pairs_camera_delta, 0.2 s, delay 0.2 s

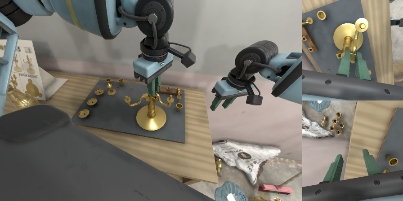R 274 22 458, 0 65 76, -97 17 -15, 45. L 9 -34 378, 0 65 76, -64 58 -50, 12. Base. Head 26 50. Camera 492, 0 -65 -76

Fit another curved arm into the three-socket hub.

R: position x=+0 y=+0 z=+0 | L: position x=+10 y=+1 z=+19 rotation rx=+0.0 ry=-0.4 rz=-0.5 grip=-12 | base forward=+0 left=+0 turn_left=+0.0
